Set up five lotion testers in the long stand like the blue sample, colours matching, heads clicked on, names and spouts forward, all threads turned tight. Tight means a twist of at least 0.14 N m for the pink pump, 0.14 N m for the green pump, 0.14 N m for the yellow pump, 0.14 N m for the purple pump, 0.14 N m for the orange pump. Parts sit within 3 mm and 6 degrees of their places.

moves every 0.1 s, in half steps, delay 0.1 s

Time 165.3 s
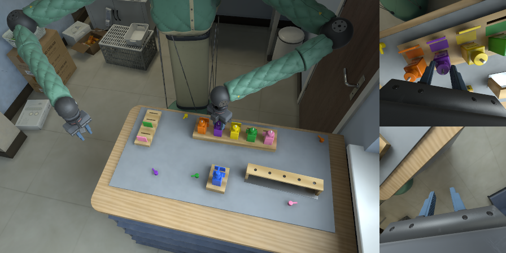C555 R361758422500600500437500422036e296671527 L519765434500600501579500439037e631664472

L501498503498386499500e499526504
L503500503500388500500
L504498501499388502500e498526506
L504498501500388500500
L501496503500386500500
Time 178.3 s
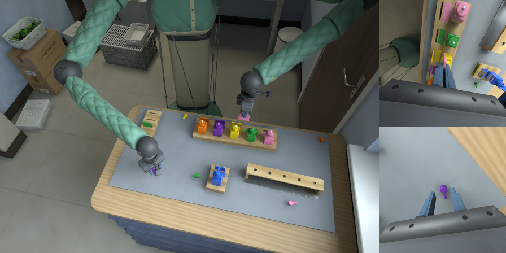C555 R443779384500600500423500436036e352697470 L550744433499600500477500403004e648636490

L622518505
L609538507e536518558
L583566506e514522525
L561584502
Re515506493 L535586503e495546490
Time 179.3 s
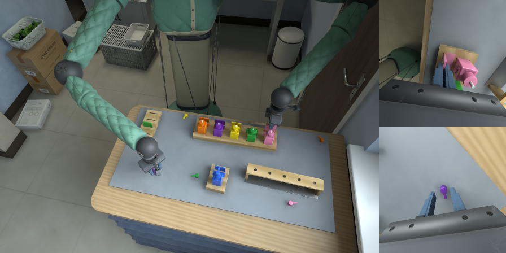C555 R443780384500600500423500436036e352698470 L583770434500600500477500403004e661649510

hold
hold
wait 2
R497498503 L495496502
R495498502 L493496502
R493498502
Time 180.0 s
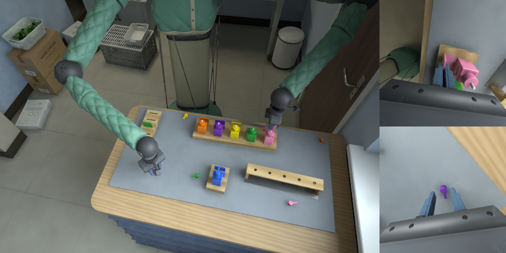C555 R443780384500600500423500436036e352698470 L582771434500600500477500403004e661649509

L497496503
hold
hold
hold
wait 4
R499510504 L499500502
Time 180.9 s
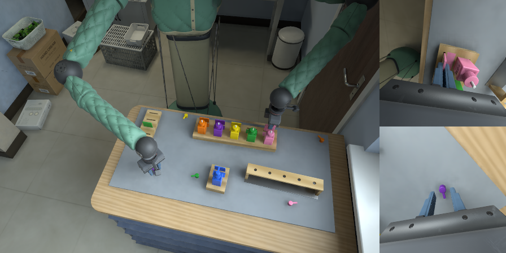C555 R442780384500600500423500436036e352698471 L582771434500600500477500403004e660649509

R499522504 L499504502
R499526502 L499508504
R499524502 L499508504
R499518502 L499504504
R499510502500500500473
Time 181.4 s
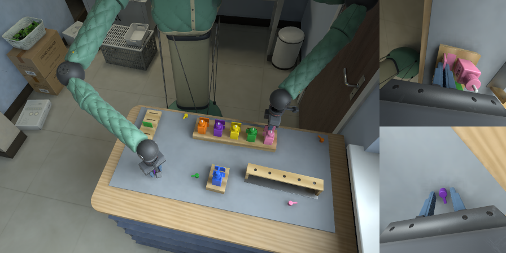C555 R442785384500600500423500436036e353700471 L582773434500600500477500403004e660650508

hold
R497498503
hold
hold
R499498502
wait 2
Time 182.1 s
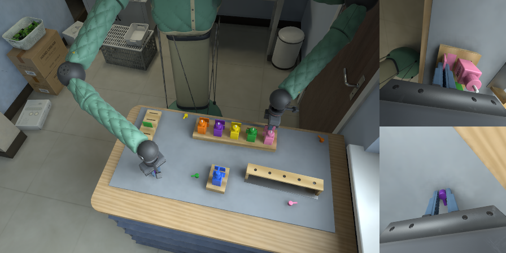C555 R442787384500600500423500436018e354701471 L582773434500600500477500403004e660650508

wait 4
R500480504500502500500 L497506501
R505460508500504500500 L497512501
R526440521498510499500 L499514504
R552432537500520500500 L499510502500498500512e489516483
R575432551500528500500 L499504502e493514489
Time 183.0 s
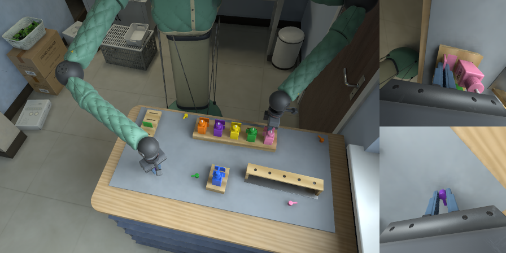C555 R445780386500600500421500439018e353699471 L582776434500600500477500403004e660651507

R590436562500532500500
R597438566501534498500
R596442564503534499500 L497494501
R596444564502536501500 L497480501
R595444566500536500500 L497458501
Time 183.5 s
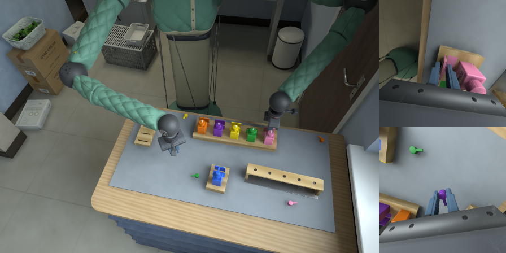C555 R468763401500600500407500464018e359699467 L582777434500600500478500402016e660653508

R597442566500536500500 L498426499
R597442566500534500500 L499400497
R597444566500534500500 L500386483e504466506
R597444566501536498500e551508483 L500388466500498500500e496464492
R594452563501536498500e583514478 L503408441500496500500e485472471
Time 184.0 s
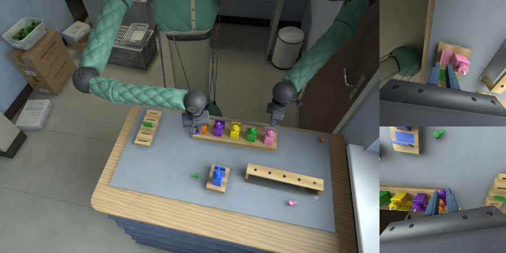C555 R492751416500600500400500492018e375701461 L582760433500600500478500402016e663647514

R587466558500532500500 L504438420501494498520e474482450
R574496549502526501500 L507476400501492498500e461494428
R558520539500522500500 L507502383500492500500e449498413
R536546529500514500500 L509520379500492500500
R517556517500508500500 L507520379498492499500
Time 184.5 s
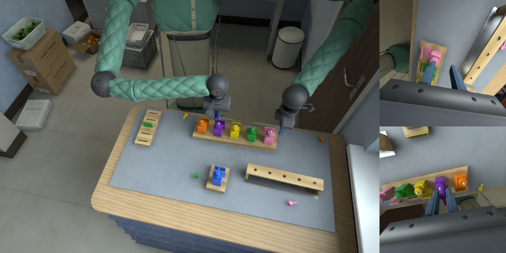C555 R516745432500600500403500523018e393707458 L585745409500600501484501401036e657642502

R505546510 L508522381498490499500e434520409
R502530507e511506504 L508524381498490499500e426524408
R499514504e509508504 L508524381498492499500e419532408
L510528382498492499500e411542407
L511534380498492499500e402550408
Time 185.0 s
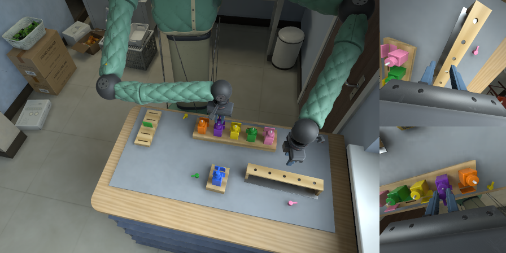C555 R519756434500600500404500526018e395712460 L587752376499600501492501400036e641646481

L510544386496492499500e395560409
L508564405496492499500
L507576424
L504580455499496497500
L502572477
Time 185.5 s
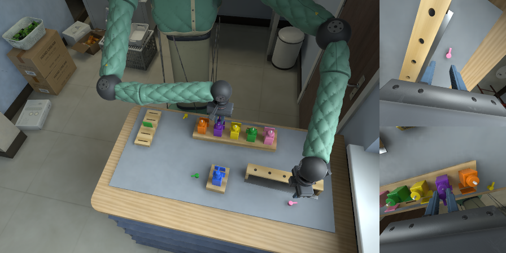C555 R519756434500600500404500526018e396712460 L590766348499600501498501400036e619659462

L501552496e441556474
L501534503e452542480
R499496504 L499514504
L499502504
hold
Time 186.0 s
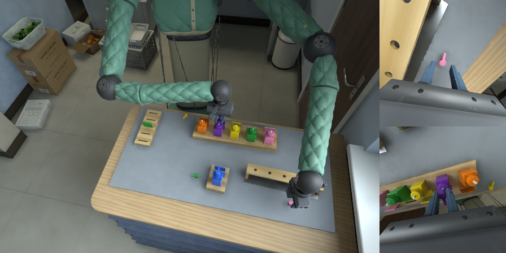C555 R519756434500600500404500526018e396712460 L590780345500600500499500400036e611668458

hold
R497498501 L499508504
R497500501500498500500 L500518504
R497504501 L500524504
R497506501 L499522504
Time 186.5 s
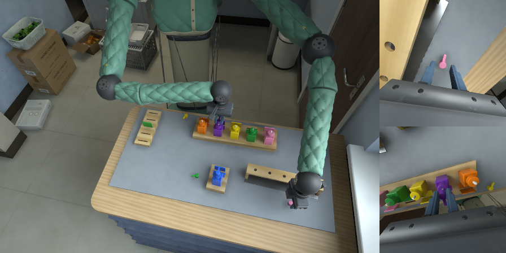C555 R518756434500600501403500526018e396712460 L591783344500600500499500400036e610669458

R497508501 L497516503
R499510502 L499506504500500500473
R499512504 L499500504
R499518504
R497522501
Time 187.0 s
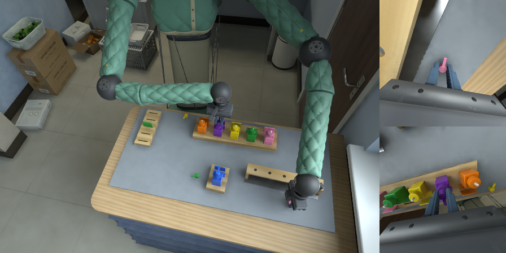C555 R518758434500600501403499526018e396713461 L591786345500600500499500400019e608673458

R499524502
hold
hold
hold
hold
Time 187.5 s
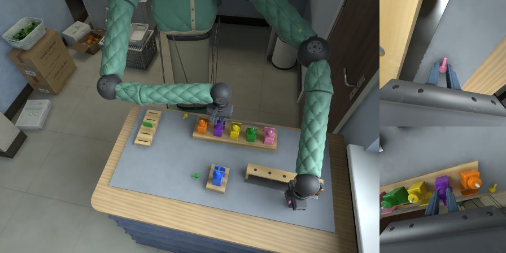C555 R518759434500600500403500525018e396713461 L591786345500600500499500400018e607673458

R497514501 L499480504
R497508501 L498460506
R497502501 L498430512498494499500e515466501
R499498504498500499514 L493410525500488500500e527448508
L490398550500476500500e547436522
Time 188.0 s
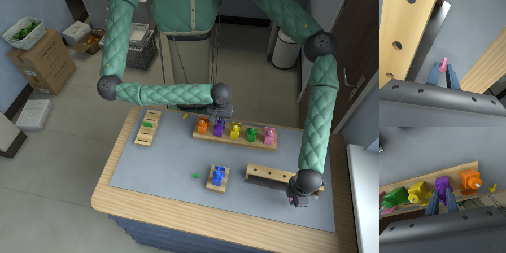C555 R519759434500600501403499525018e396713461 L591778346500600500502500400018e612668459

L487400574500464500500e561436536
L485416597500454500500e565448544
R497490503 L482432611502446501500e563462549
R497478501 L481446614502442501500e558468551
R497462503 L480452616502440501500e555472553
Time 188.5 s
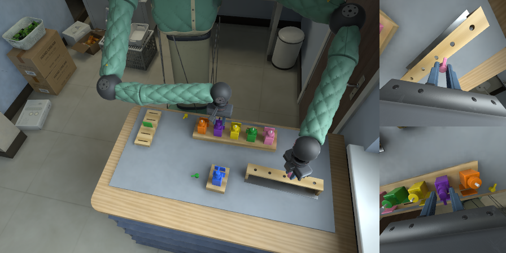C555 R518759434500600500403500525032e395713461 L587757368500600499540499408018e633649473

R491436507e511488493 L481452614502442501500e549474552
R480422514500502500500e490468486 L481452614502442501500e546478554
R462434533500506500500e463444478 L479452618502440501500e545484557
R442454547500510500504e445450488 L480452616502442501500e541488556
R423486563500514500500e428490516 L482464606502446501500e535494549
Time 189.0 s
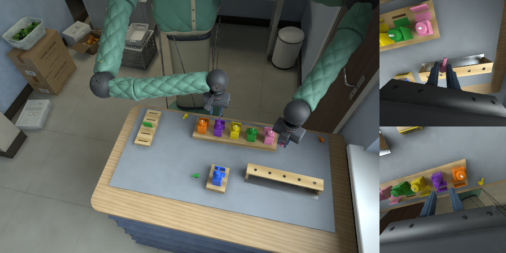C555 R513743438500600500404500528032e391705458 L582744398500600499581499441018e650640492

R410512575500518500500e416518537 L482482598502450501500e527502542
R403530581502518501500 L484508582502460501500e516510525
R405540578502518501500 L488534562502470501500
R414558570502516501500 L493552536502480501500
R423576563500514500500 L498562523502488501500
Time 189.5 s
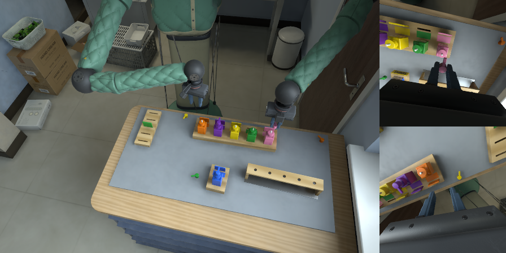C555 R489749458500600500410500543036e368708467 L579746419500600500597500475018e658640504

R441590548500510500500 L498548510
R456600537500508500500 L498532506
R476590525 L499512502
R486576514e495524524
R494552504e503512510 L499496502498500499500
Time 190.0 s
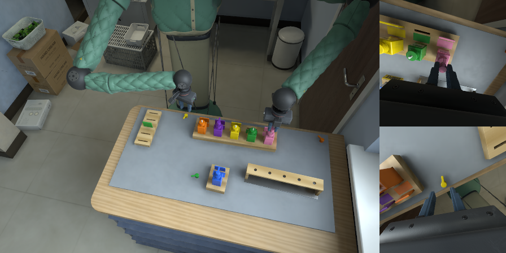C555 R478771467500600500413500549036e353719483 L579756420500600501598500478018e657645503

R497534501
R499514502
hold
R497498501
hold
hold
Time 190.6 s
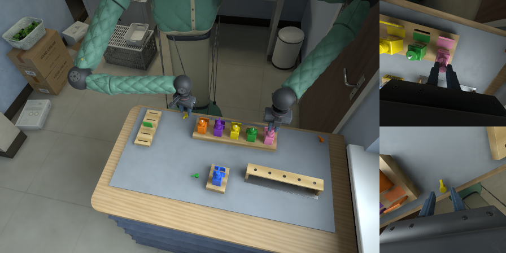C555 R477780468500600500413500549036e353721485 L579756420500600500598500478018e657644503

hold
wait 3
R499510502 L497500503
R499522502 L496504505
R497528503 L497508503
R497524503 L497510503
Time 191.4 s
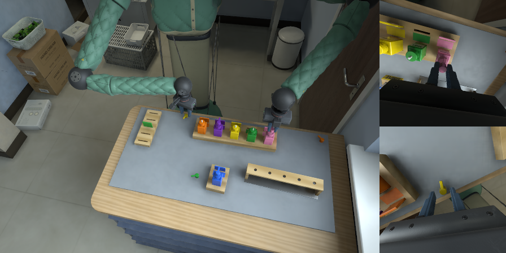C555 R478783468500600500413500549036e353722486 L579757420500600500598500478018e657645503

R497518501 L499514504
R500512500500502500473 L499520504e487504478
L499526502
R497500501500500500500 L499528502
L499526502
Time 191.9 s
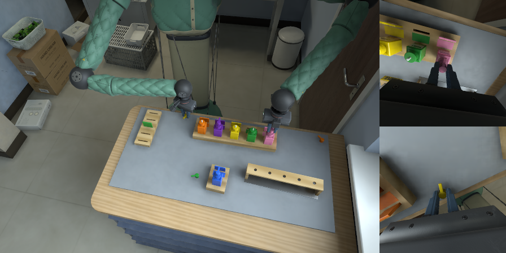C555 R478787468500600500413500550018e354724487 L578759420500600500598500478018e656644501

hold
hold
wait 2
R500480500 L499514504
R503460499500494500500 L499508504
R511434493500480500500 L499502504
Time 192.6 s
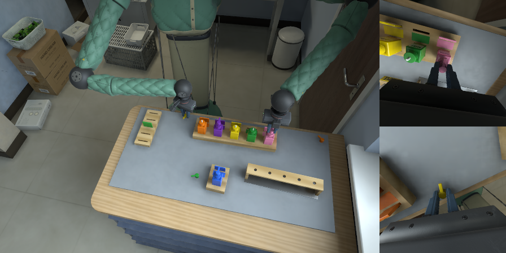C555 R477786468500600500413500550018e353723487 L578759420500600500598500478018e656645501

R522422487500462500500e522452446 L499498504500500500514
R541422477500434500500
R554432469500412500500
R560446465500402500500
R560456465500400500500 L497492503
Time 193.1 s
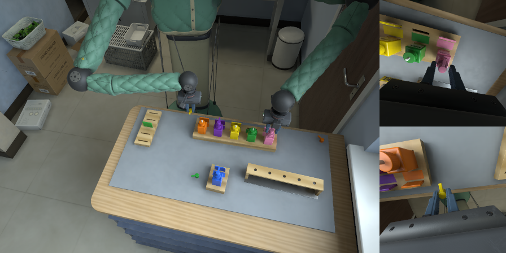C555 R486768462500600500400500505018e361711473 L579759420500600500598500478032e656645502

R560458465500398500500 L496476505
R561458463501396498500 L499454504
R559460462501398498500 L505426504500498500500
R561458463500396500500 L512408502500496500500e510476519
R561458463498398499500 L528416504500490500500e514478526
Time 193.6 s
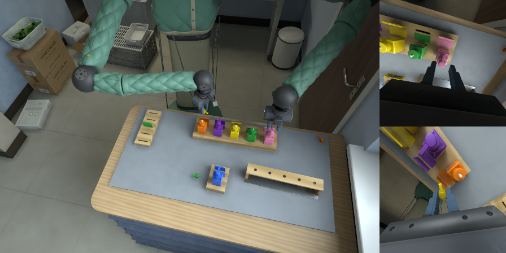C555 R503758452500600501438500422018e377694457 L579751420500600500598500479032e658643505

R562458461498396499500 L550436504500482500504e516482532
R563458462501394498500 L575474505500474500500
R561458463500398500500 L593508503500470500500
R561460463500396500500 L607538504501466498500
R561460463500398500500 L611550505501464498500
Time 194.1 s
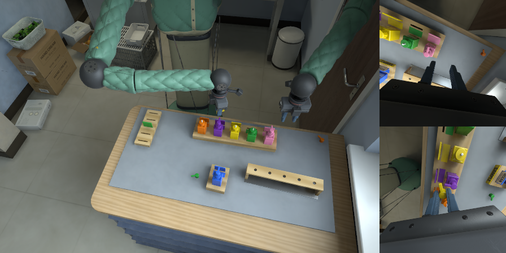C555 R520747441500600500528500404018e395678447 L595739421499600500600501497036e665640518

R558466464501402498500 L611556505500462500500e510520525
R551478468501410498500 L609556505500462500500e507514515
R542502473498420499500 L614558504498462499500e503514510
R533530480498440499500 L607560506499464497500
R519554488500462500500 L598568507499468497500
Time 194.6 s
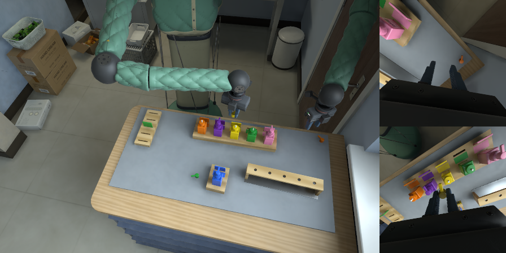C555 R534741432500600501588501452018e410668443 L623753421499600500596501528036e669645529

R509562493500478500500 L586574504500472500500
R503552497499490497500 L559574503500480500500
R499536502 L533568502498488499500
R497514503 L512548502498494499500
L502530505e488524470
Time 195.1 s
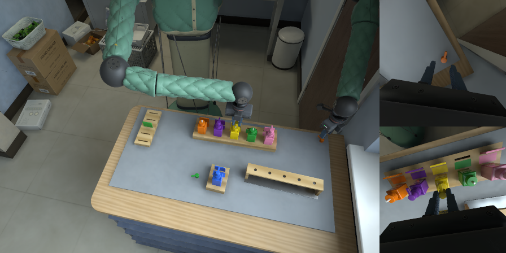C555 R539755429500600500597500477018e414674444 L646775422499600500586500551036e668650527

L499512504
L497502503
hold
hold
hold
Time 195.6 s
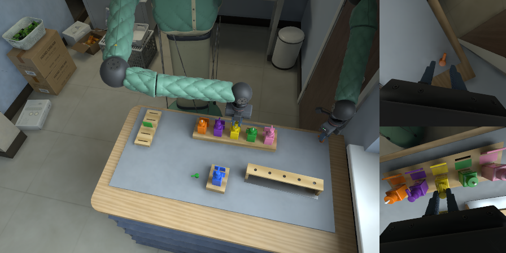C555 R539756429500600500597500477018e415675444 L646780422500600500585501552036e668652526

hold
hold
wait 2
R497502503 L499508504
R497506503 L497520503
R497510503 L497524503
